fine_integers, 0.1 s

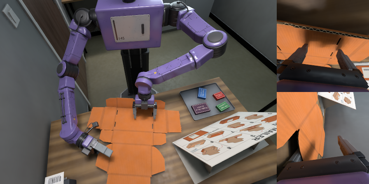R 704 -126 902, 46 86 -19, 2 21 98, 94. L 506 46 876, 40 -4 -92, 10 100 0, 94. Base. Camera 839 37 1579, -57 -2 -82, 3 100 -5
70411,-12610,90211,4413,21348,17208,9400,50618,4570,87600,1313,27245,-244,9400,0,0,0

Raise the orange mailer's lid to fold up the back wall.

70417,-12668,90240,4401,21341,17183,9400,50553,4542,85826,1291,27067,-274,9400,-1,0,1
